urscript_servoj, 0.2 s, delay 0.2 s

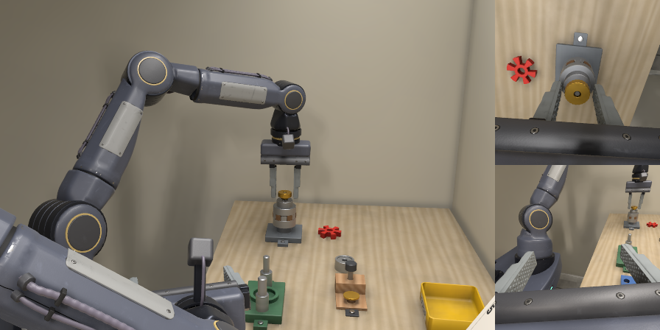R joints 20 26 20 106 47 88 53, 353 -61 204, -38 92 -12, 92 39 2, 110. L joints 54 26 25 66 -28 80 65, 416 571 110, 0 0 -100, -100 -8 0, 40. Torso joints 443. Base. Camera 550 -707 560, -16 94 -29, 99 17 0
servoj([0.3553, 0.4547, 0.3476, 1.8477, 0.8196, 1.5370, 0.9281]) # right
rq_move(0) # right
servoj([0.9393, 0.4532, 0.4343, 1.1535, -0.4898, 1.3926, 1.1295]) # left
rq_move(162) # left
set_torso([0.443])
set_base([0.000, 0.000, 0.0000])

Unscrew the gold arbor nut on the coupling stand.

servoj([0.3555, 0.4555, 0.3474, 1.8478, 0.8192, 1.5365, 0.9273]) # right
servoj([1.0298, 0.4765, 0.5892, 1.1524, -0.5690, 1.4174, 0.2628]) # left
